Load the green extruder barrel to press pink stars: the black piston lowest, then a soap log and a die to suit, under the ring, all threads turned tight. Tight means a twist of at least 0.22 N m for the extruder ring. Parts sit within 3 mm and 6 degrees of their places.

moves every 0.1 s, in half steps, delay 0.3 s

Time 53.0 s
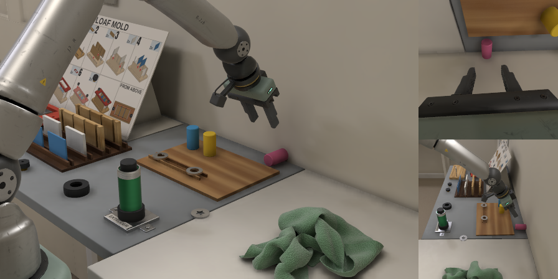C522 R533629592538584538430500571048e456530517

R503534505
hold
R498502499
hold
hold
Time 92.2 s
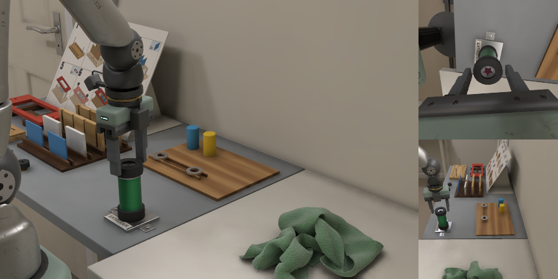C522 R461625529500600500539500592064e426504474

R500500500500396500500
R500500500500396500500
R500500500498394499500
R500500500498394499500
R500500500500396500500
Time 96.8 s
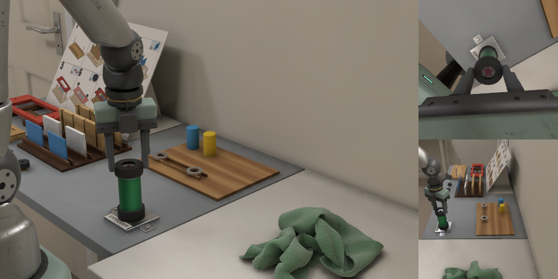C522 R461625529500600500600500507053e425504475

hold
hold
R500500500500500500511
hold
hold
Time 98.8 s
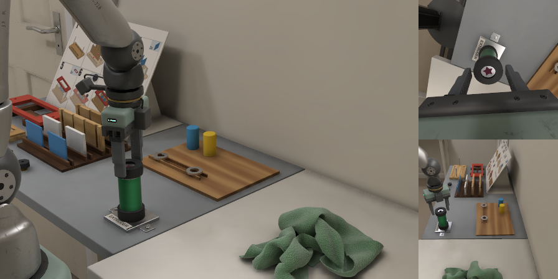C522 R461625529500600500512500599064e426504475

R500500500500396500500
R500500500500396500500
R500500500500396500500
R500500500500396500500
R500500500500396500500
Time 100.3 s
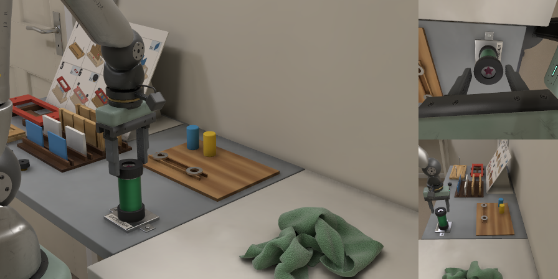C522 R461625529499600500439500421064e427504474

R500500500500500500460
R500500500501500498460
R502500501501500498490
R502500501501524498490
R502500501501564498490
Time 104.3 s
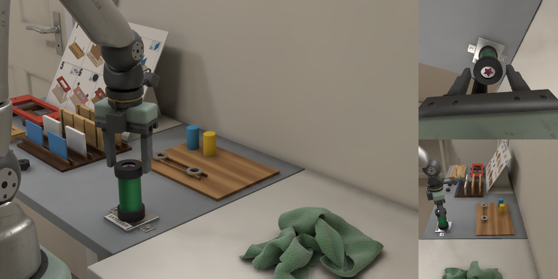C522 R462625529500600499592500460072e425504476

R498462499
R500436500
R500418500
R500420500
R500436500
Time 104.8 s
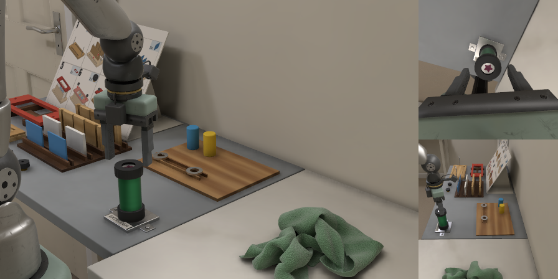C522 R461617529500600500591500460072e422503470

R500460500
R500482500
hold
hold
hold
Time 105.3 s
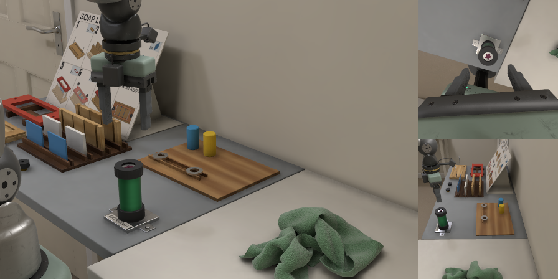C522 R461603529500600500591500460072e417502463

hold
hold
hold
hold
hold
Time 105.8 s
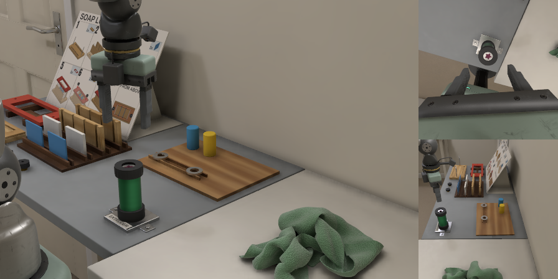C522 R461603529500600499591500460072e417502463

hold
hold
hold
hold
hold
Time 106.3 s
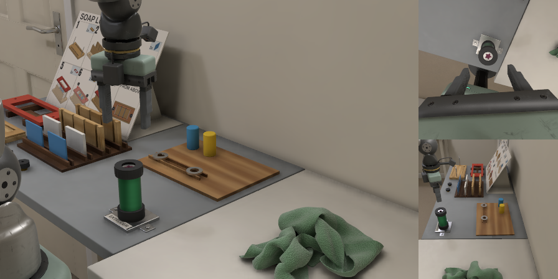C522 R461603529500600499591500460072e417502463

done
